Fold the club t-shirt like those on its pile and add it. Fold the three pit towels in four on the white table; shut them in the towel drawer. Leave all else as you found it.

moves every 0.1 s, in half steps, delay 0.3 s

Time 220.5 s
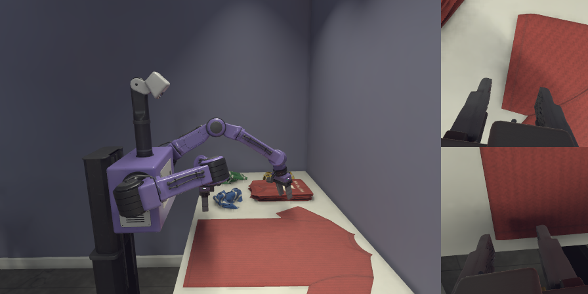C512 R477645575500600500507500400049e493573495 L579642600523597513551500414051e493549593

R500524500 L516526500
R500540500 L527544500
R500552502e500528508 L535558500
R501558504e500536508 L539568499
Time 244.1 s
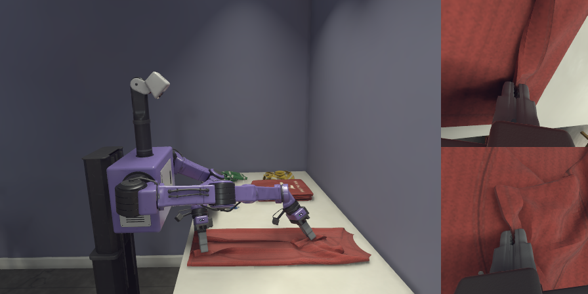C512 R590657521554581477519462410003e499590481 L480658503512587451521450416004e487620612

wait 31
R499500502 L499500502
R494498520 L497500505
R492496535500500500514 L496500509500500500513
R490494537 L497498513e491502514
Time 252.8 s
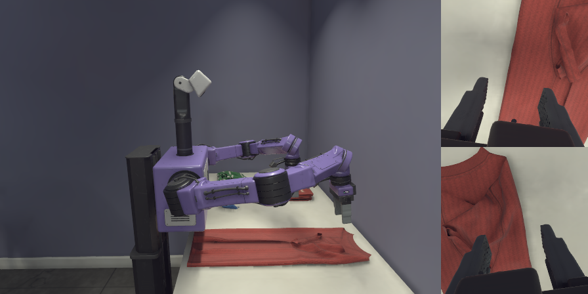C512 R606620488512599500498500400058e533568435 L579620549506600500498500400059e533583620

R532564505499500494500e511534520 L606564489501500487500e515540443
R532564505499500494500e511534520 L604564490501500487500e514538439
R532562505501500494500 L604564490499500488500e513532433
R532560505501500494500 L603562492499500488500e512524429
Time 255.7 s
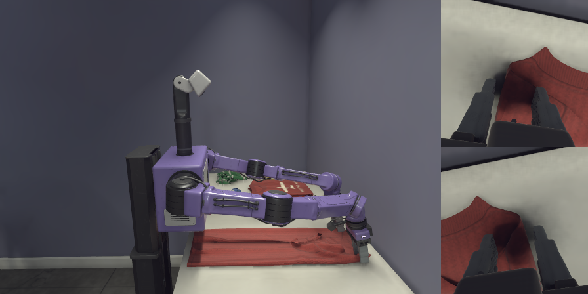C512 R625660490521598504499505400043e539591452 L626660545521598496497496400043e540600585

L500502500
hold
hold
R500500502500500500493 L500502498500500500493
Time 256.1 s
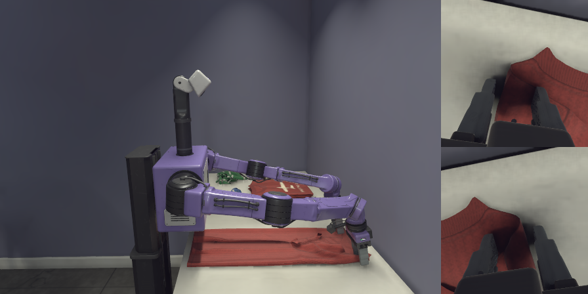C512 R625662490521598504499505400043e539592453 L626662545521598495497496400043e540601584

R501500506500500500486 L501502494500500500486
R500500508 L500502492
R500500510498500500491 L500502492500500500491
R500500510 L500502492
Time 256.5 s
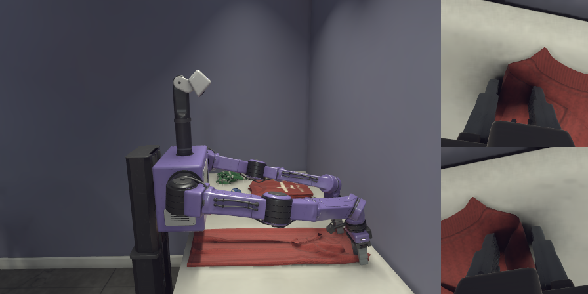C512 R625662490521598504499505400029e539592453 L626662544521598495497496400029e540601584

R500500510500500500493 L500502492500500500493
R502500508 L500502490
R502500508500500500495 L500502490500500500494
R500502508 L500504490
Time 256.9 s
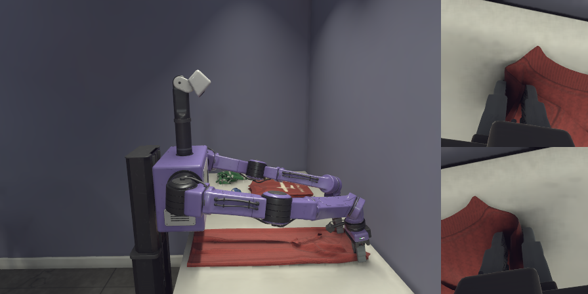C512 R625662492521598504499504400013e540592454 L626662543521598495497496400014e540600583

R500502510500500500495 L500504492500500500495
L500504492
R501500506
hold
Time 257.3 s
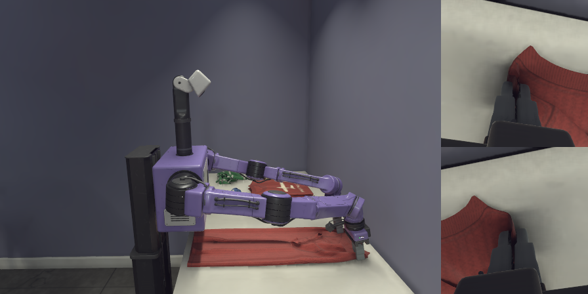C512 R625662493521598504499504400004e540592456 L626662542521598495497496400004e540600581

hold
hold
R496484499499500494500e498494474 L496486499501498496500e501508522
R489464498498502490500e496480450 L489466498502498491500e498510550
R479438497496502484500e490460424 L480438501503498485500e498504579
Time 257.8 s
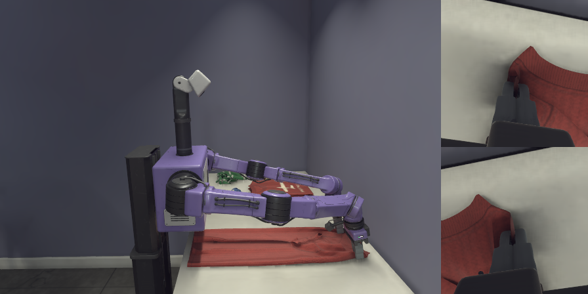C512 R625662494521598504499504400004e540592456 L626662541521598495497496400004e540600580

R468418497497502480500e486444417 L470418503503500479500e497496591
R456408498497500478500e480438416 L458408504503500477500e493492592
R452406497495500479500e476436426 L451406503503498479500
R450408498495502479500e474444434 L450406504503498479500
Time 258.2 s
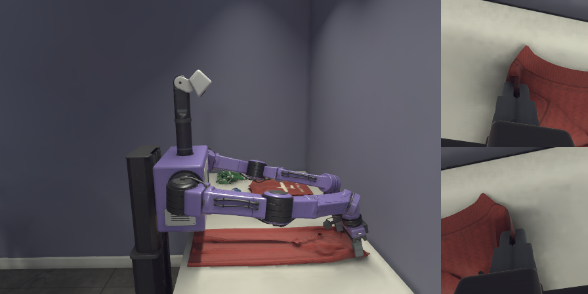C512 R624657494526597503498503400004e539589450 L625658540525597496497497400004e540601587

R448410496497502478500 L450408504503498479500
R446410498498502476500 L446410505502500475500
R442410499498500474500 L443412503500500473500e485474559
R440414500498500474500 L439412502500500473500e484478553
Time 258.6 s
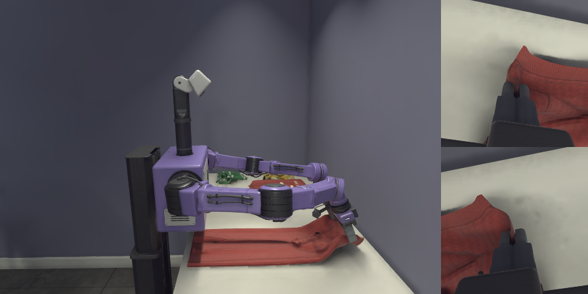C512 R617642494538592500498501400004e536579436 L618642541538593498498499400004e538599602

R436416501498500474500 L437416503500500473500
R436420499500500473500e463468457 L436418501500500475500
R434420499500500475500 L434418501500500475500
R432420500498500476500 L433420502500500475500
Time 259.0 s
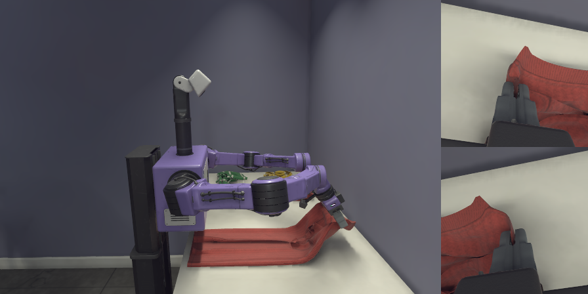C512 R609629493550587499498500400004e530570427 L610629542550587499498500400004e536595612

R432422500499500478500 L433422502501500477500e487470532
R443436501500500482500 L443436503500500482500e491476521
R457454500499502486500 L457454502501498487500
R477474499 L476472502500498492500
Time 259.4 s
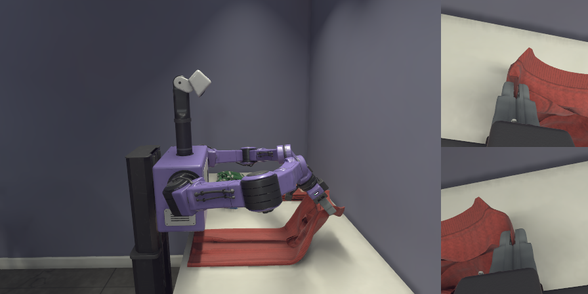C512 R596614493564577499498500400004e523564419 L598614542564577498497500400004e533590619

hold
hold
hold
L500500500
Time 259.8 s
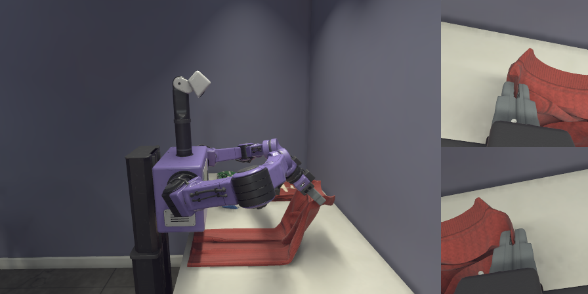C512 R588605493571571499498500400004e519560416 L589605542570571499498500400004e532587622

hold
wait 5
B495500500
B486500500
B474500500
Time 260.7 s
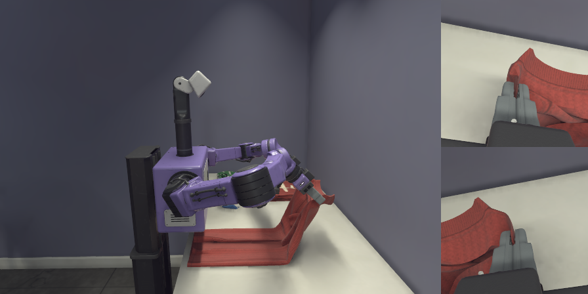C512 R588604493571571498498500400004e519560416 L589605542571571499498500400004e532587622

B462500500
R490494500 B453500500
B445500500
B440500500
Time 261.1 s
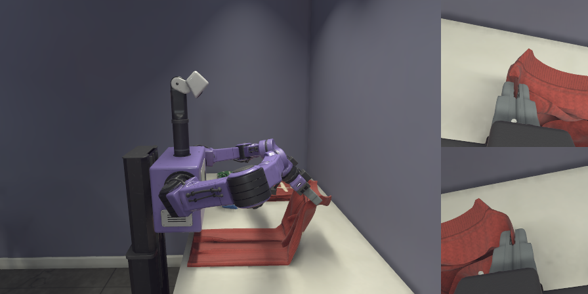C512 R583605493570571498498500400004e513560416 L584605542570571499498500400004e526587622

B436500500
B435500500
B435500501
B439500501
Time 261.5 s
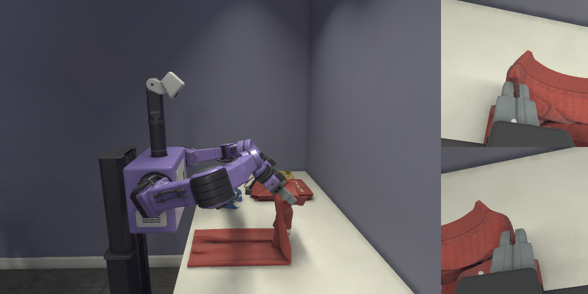C512 R560605494571571498498500400004e490560417 L561605542571571499498500400004e503587622

B445500500
B453500500
B462500500
B472500500
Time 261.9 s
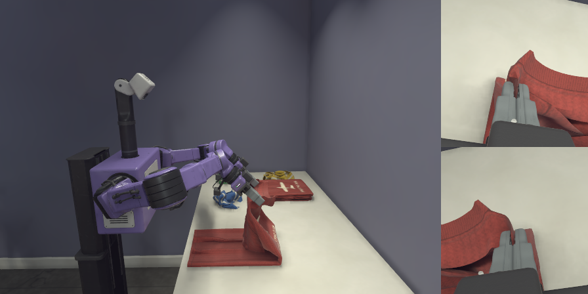C512 R531604494571570498498500400004e462560417 L532604543571570499498500400004e475587623

B484500500
hold
hold
hold
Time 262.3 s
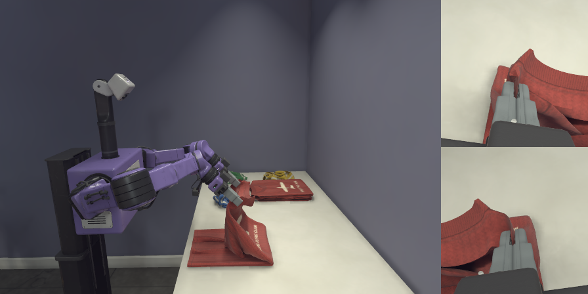C512 R514604494571570498498500400004e445560417 L515604543571570499498500400004e458587623

hold
hold
hold
hold
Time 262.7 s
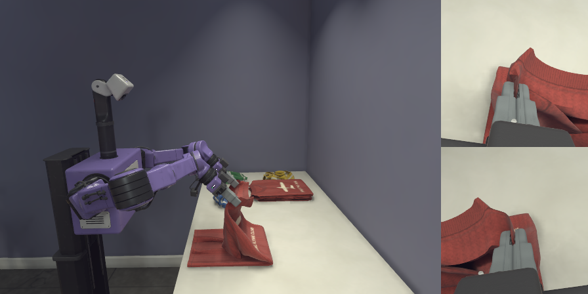C512 R514605494571571498498500400004e444560417 L515605543571571499498500400004e457587623

hold
hold
R486510501501500494500 L486510501501500494500
R472524503501500485500 L471522501501500485500
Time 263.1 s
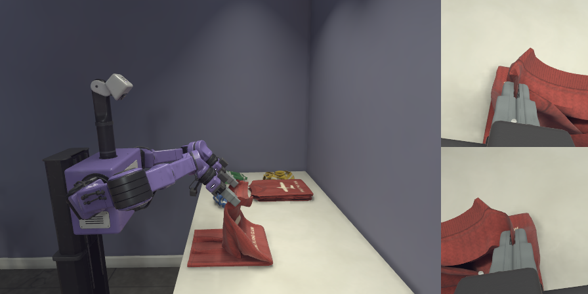C512 R513604494571571498498500400004e444560417 L514604543571571499498500400004e457587623

R455542502498500476500 L455542502500500475500
R445554503499500469500 L445554503499500469500e481538523
R441560502498500466500 L441562504500500465500e479552524
R441564502500500465500 L441564504500500465500
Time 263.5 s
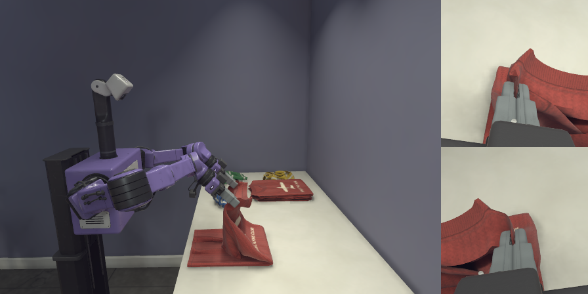C512 R511606495573568498498500400004e443561417 L512606543573568499498500400004e456587624

R443568503500500465500e527548510 L443568501500500465500
R447570502500498465500 L447570500498500466500
R450574504500498467500 L449576500498500467500
R451578503501500469500 L451580501499500469500
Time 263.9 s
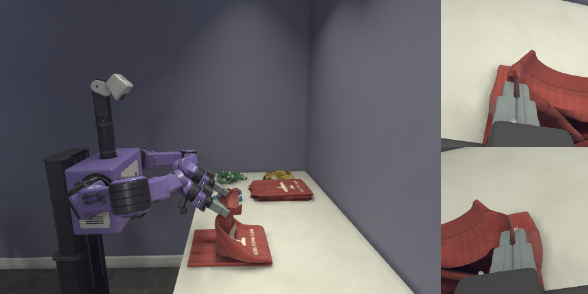C512 R502616495584554497497499400004e444565416 L503616544585553499498501400004e453595628

R451584503499500471500 L453584501499500471500
R455584502499500471500 L457582500499500471500
R466572502500500475500 L465570500501502477500
R476554502500498482500 L475554500500502484500e503518485
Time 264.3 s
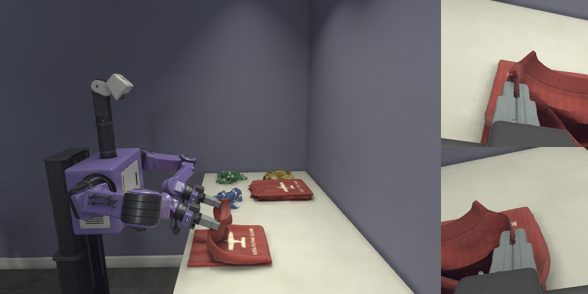C512 R495626495592539498498500400004e450575419 L496626544592538499499500400004e450604628

R486530501 L485530499500500490500e507504488
L494514499e508500490
Le503500497
R500502498
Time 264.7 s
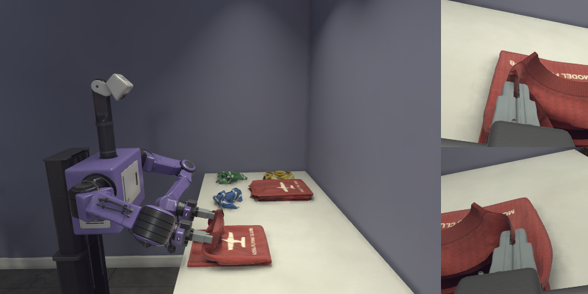C512 R488640495597523498498500400004e454589425 L489640544597523498498500400004e449611626

hold
hold
R500500500
hold
hold
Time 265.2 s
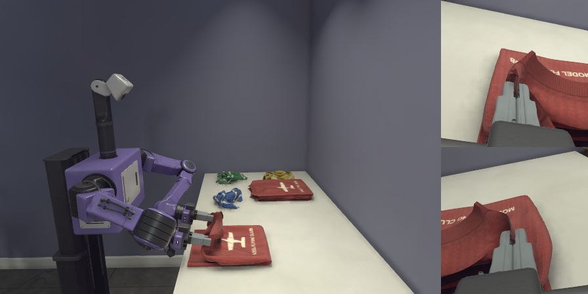C512 R487642495598521499499500400004e455591425 L488642544598521499498500400004e450611625

hold
R514486499 L515486501
R531470499 L531470501
R553448498 L553448500
R567436498 L570434500
R580426497 L580426499
R583424497 L584424499
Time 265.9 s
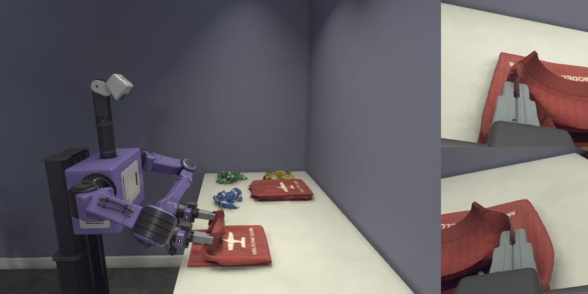C512 R489640495598521498499500400004e455589425 L490640544598521499498500400004e450609625

R587426496 L586426498
R588428498 L588428498
R590430497 L590430499
R592432497 L590434499
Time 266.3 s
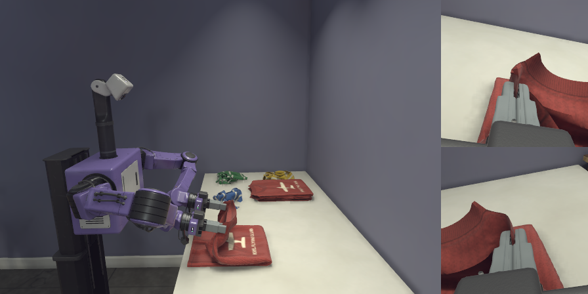C512 R503628495598521498498499400004e453575423 L504628544598521499499500400004e453599626

R592434499 L592434499
R594436498 L594436498e508462492
R594438498 L596438498
R596440498 L597440500
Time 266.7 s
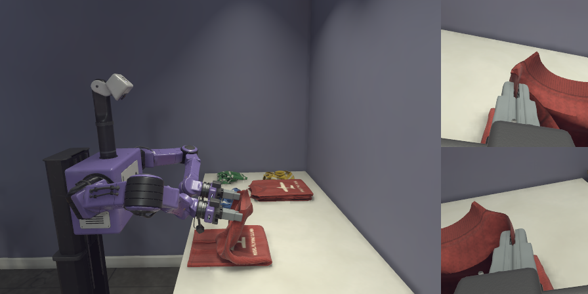C512 R518616494598521498498499400004e450565423 L519616544598521499499500400004e455590626

R598442497 L598444499
R598446497e510488524 L598444499
R600448499 L600448499
R598452497 L596452498
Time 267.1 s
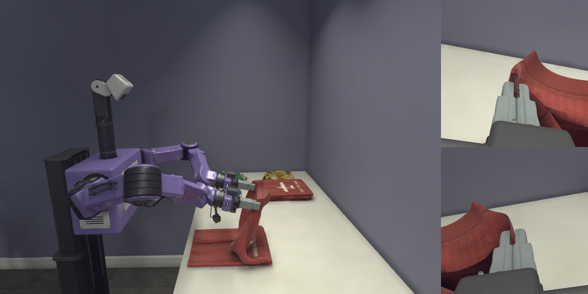C512 R534606494598521498498500400004e449560425 L535606543598521499499500400004e456583624

R582460497 L582460497
R559470498 L560472500
R533484500 L535484500
R515492501
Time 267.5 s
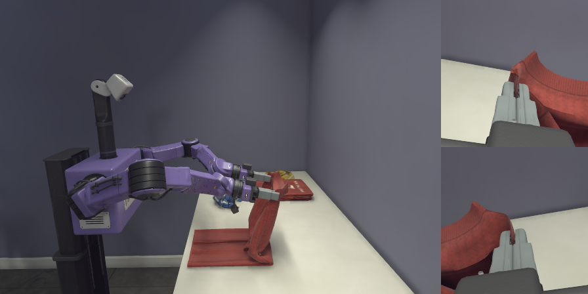C512 R551598494598521498498500400004e451557429 L552598543598521499499500400004e459578618

hold
hold
hold
hold
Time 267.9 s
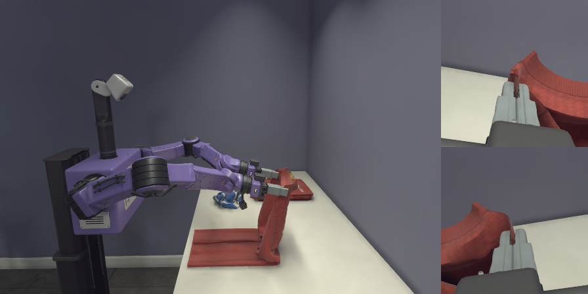C512 R557595494598521499499500400004e453557433 L558595543598521498498500400004e460576615

hold
hold
R485512499 L486512501
R471526501 L471524501e495520515
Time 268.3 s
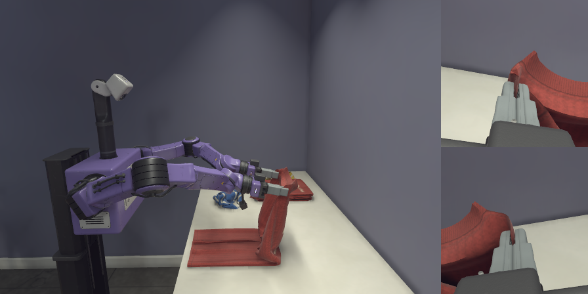C512 R557595494598521499499500400004e453557433 L558595543598521498498500400004e460576615

R453542501 L453542501e491528525
R440552500 L439552502
R433562502 L431560502
R428566501 L429564503
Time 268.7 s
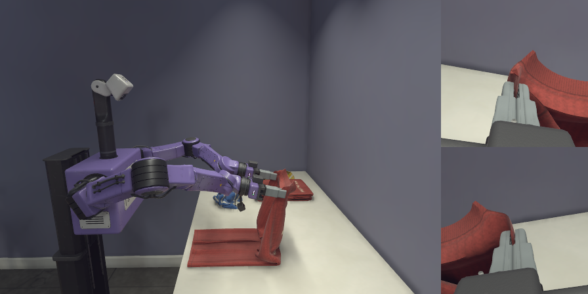C512 R554597494598521499499500400004e453557432 L555597543598521498498500400004e460577616

R426566501 L428566501
R426564501 L428566501
R428564501 L426566501
R429564503 L427566503
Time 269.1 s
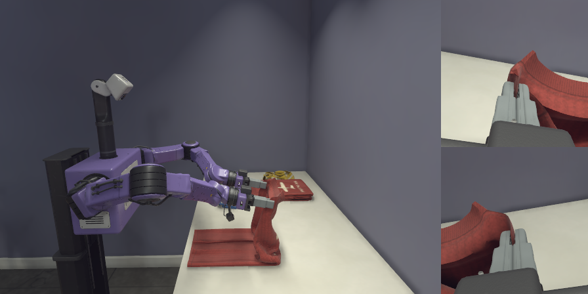C512 R543607494598521499499500400004e452560428 L544607543598521498498500400004e458582620

R429566503 L428566501
R427566503 L428566501
R426566501 L428564501
R426566501 L426564501e489546507
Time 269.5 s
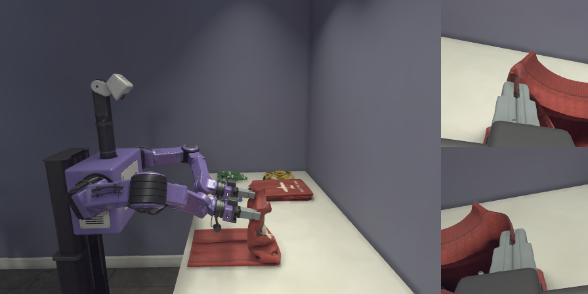C512 R532617494598521499499500400004e452565426 L533617544598521498498500400004e457587623

R426564501501502498500 L426564501500500498500e487552505
R426562501501502496500 L426564501499500496500
R427562503 L426562501501500496500
R426564501499500496500 L426562501501500496500e496534493
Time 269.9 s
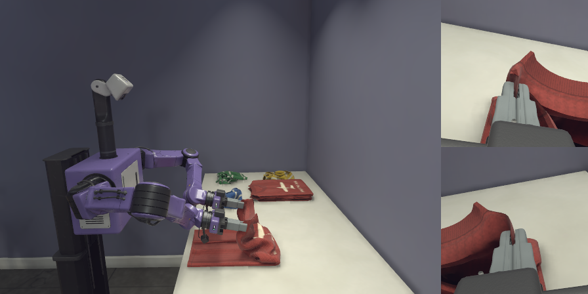C512 R520628494598521499499500400004e453572425 L521628544598521498498500400004e455594625

R426562501499500496500 L426562501501500496500e497534488
R426562501501500494500 L426562501499500494500e497536486
R426562501 L426562501e496538484
R424560502501500496500 L424560502499500496500e497538480
